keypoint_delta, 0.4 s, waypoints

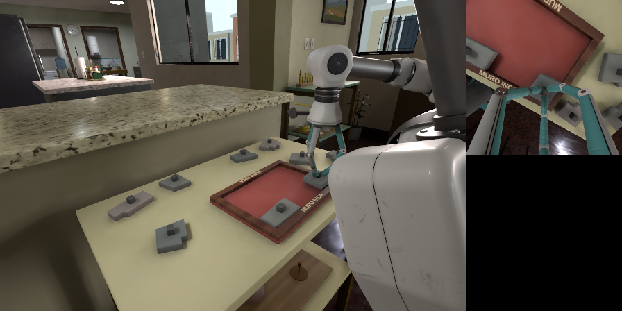R 231 314 593, 0 100 0, 71 0 71, 13, tips 0 -12 198, 12 6 199, -12 7 199. Base. Camera 1104, -1 39 92, 100 4 0

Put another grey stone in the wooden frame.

R504509500510500509492500490t500508497i483493493m517494494 B500500500
